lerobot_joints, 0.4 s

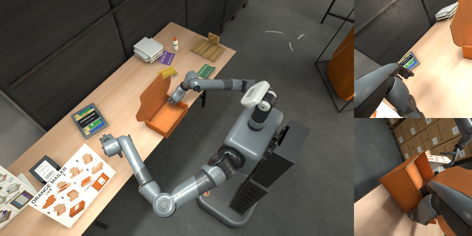R joints 26 43 -30 111 63 -62 -54, 587 -109 933, 45 0 -89, 0 100 0, 4, tips 16 37 123, 24 57 124, 6 58 124, -14 59 121. L joints 38 79 -32 98 81 -59 9, 635 381 1053, 0 -1 -100, -96 29 0, 96, tips 16 23 117, 29 -105 124, 6 -110 122, -18 -112 118. Torso joints 688. Base. Camera 10 598 2237, 32 -40 -86, -82 -57 -4
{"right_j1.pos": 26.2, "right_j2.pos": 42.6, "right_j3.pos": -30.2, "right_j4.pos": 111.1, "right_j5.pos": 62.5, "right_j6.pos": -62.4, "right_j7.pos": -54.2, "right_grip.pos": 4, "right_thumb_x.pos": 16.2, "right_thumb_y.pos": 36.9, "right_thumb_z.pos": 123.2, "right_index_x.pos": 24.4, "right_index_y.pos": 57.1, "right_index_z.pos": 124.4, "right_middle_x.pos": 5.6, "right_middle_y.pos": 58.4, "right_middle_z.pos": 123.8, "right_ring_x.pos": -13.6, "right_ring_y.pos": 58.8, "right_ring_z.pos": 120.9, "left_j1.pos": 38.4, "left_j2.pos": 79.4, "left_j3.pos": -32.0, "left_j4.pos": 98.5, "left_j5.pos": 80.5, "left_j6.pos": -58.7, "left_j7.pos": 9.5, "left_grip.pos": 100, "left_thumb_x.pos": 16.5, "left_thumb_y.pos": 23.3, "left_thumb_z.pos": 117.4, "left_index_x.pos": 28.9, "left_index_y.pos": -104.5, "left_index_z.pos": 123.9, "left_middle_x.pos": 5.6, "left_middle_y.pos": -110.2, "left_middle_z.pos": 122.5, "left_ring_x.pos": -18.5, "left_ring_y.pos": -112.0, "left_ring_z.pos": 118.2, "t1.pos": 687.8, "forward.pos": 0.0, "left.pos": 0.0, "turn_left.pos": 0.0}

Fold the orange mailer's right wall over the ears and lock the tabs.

{"right_j1.pos": 26.2, "right_j2.pos": 42.5, "right_j3.pos": -30.3, "right_j4.pos": 110.8, "right_j5.pos": 62.5, "right_j6.pos": -62.4, "right_j7.pos": -54.3, "right_grip.pos": 0, "right_thumb_x.pos": 19.0, "right_thumb_y.pos": 53.9, "right_thumb_z.pos": 117.2, "right_index_x.pos": 23.4, "right_index_y.pos": 45.3, "right_index_z.pos": 119.6, "right_middle_x.pos": 5.6, "right_middle_y.pos": 55.1, "right_middle_z.pos": 121.8, "right_ring_x.pos": -13.7, "right_ring_y.pos": 56.2, "right_ring_z.pos": 120.0, "left_j1.pos": 45.9, "left_j2.pos": 72.0, "left_j3.pos": -36.3, "left_j4.pos": 85.9, "left_j5.pos": 72.4, "left_j6.pos": -61.1, "left_j7.pos": 14.7, "left_grip.pos": 100, "left_thumb_x.pos": 16.6, "left_thumb_y.pos": 20.4, "left_thumb_z.pos": 117.9, "left_index_x.pos": 30.1, "left_index_y.pos": -111.2, "left_index_z.pos": 120.3, "left_middle_x.pos": 5.6, "left_middle_y.pos": -112.7, "left_middle_z.pos": 121.2, "left_ring_x.pos": -18.2, "left_ring_y.pos": -112.1, "left_ring_z.pos": 118.2, "t1.pos": 687.7, "forward.pos": 0.0, "left.pos": 0.0, "turn_left.pos": 0.0}
